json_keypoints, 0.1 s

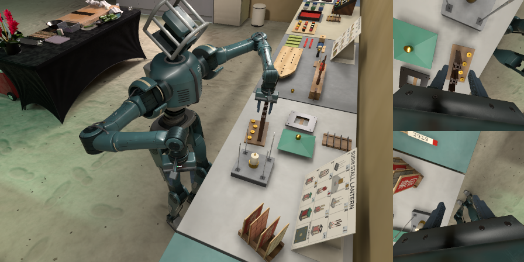R 401 -388 325, 0 0 -100, -70 -71 0, 66. L 385 277 233, 0 -1 -100, -93 -36 1, 48. Base. Camera 843 -791 1086, -50 56 -66, 77 64 -4
{"right": {"points": [401.3, -388.1, 445.1, 430.9, -356.9, 325.0, 370.6, -418.4, 325.1]}, "left": {"points": [385.6, 277.6, 352.6, 353.4, 264.4, 232.8, 416.6, 288.8, 232.3]}, "base": [0.0, 0.0, 0.000]}

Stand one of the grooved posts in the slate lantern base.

{"right": {"points": [401.3, -388.1, 444.3, 430.8, -356.9, 324.3, 370.5, -418.4, 324.4]}, "left": {"points": [385.6, 277.8, 349.6, 353.2, 265.1, 229.9, 416.5, 289.4, 229.3]}}
